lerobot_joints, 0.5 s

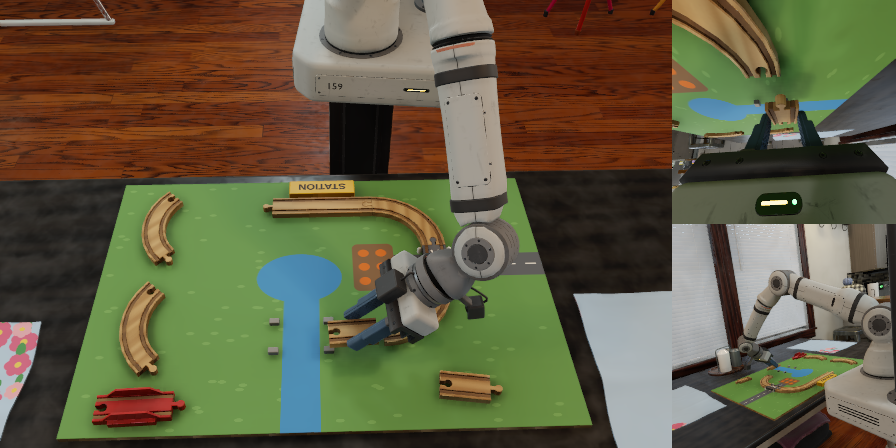R joints -17 59 79 127 -62 -48, 695 32 61, 12 -70 -71, 99 17 0, 37. Torso joints 509. Camera 1204 45 828, -68 -6 -74, -8 100 0
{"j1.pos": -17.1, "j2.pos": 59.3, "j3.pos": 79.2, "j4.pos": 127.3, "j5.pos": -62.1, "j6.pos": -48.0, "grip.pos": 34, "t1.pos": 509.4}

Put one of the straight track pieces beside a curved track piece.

{"j1.pos": -18.3, "j2.pos": 60.3, "j3.pos": 80.8, "j4.pos": 129.1, "j5.pos": -62.6, "j6.pos": -43.7, "grip.pos": 26, "t1.pos": 509.5}
